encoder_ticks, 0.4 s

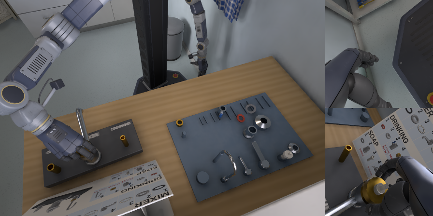R joints 84 68 -60 51 87 -81 -65, 422 -615 944, 0 0 -100, 92 38 0, 59, tips 15 10 125, 24 84 125, 6 84 126, -10 40 66, -21 39 59. L joints -12 -19 14 38 23 -12 -23, 82 239 436, -49 0 -87, -87 0 49, 96, tips 15 12 123, 21 -106 124, 4 -106 125, -13 -107 122, -28 -104 102. Torso joints 604. Base. Camera 719 -515 1505, -41 29 -86, 58 82 0
3005,2823,1370,2623,3039,1126,1307,59,15,10,125,24,84,125,6,84,126,-10,40,66,-21,39,59,1909,1831,2210,2480,2306,1906,1787,96,15,12,123,21,-106,124,4,-106,125,-13,-107,122,-28,-104,102,604,0,0,2048

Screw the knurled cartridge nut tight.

3005,2823,1370,2620,3038,1128,1306,59,15,10,125,24,84,125,6,84,126,-10,40,66,-21,39,59,1910,1831,2210,2480,2306,1906,1787,96,15,12,123,21,-106,124,4,-106,125,-13,-107,122,-28,-104,102,604,0,0,2048
